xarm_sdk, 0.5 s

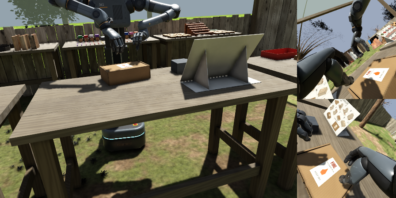R 598 26 1042, -14 1 -99, 72 69 -9, 44, tips 17 16 124, 26 77 125, 6 77 125, -15 77 121. L 475 155 1042, 71 -21 -68, -65 18 -74, 44, tips 17 -16 124, 26 -76 125, 6 -77 124, -15 -77 121. Base. Camera 1876 62 1249, -91 10 -39, 13 99 -4
right.set_servo_cartesian([598.3, 26.4, 1042.0, -174.6, -6.0, 133.5])
right.set_gripper_position(391)
right.move_thumb(16.8, 16.3, 123.8)
right.move_index(26.3, 77.0, 125.1)
right.move_middle(5.6, 77.1, 124.6)
right.move_ring(-15.3, 76.8, 121.4)
left.set_servo_cartesian([475.3, 154.9, 1041.5, -132.5, -0.5, -105.8])
left.set_gripper_position(391)
left.move_thumb(16.7, -16.0, 123.7)
left.move_index(26.2, -76.5, 124.8)
left.move_middle(5.6, -76.9, 124.3)
left.move_ring(-15.3, -77.1, 120.8)
base.move(0.0, 0.0, 0.0)

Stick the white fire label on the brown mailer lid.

right.set_servo_cartesian([597.8, -1.0, 1065.3, -174.5, -6.1, 133.5])
right.set_gripper_position(390)
right.move_thumb(16.8, 15.9, 123.8)
right.move_index(26.3, 76.6, 125.0)
right.move_middle(5.6, 76.4, 124.8)
right.move_ring(-14.8, 77.0, 121.3)
left.set_servo_cartesian([460.0, 182.5, 1067.8, -131.9, -0.2, -105.4])
left.set_gripper_position(392)
left.move_thumb(16.6, -16.0, 123.5)
left.move_index(26.3, -76.5, 124.8)
left.move_ring(-15.4, -77.1, 120.8)
base.move(-0.1, 0.0, 0.0)
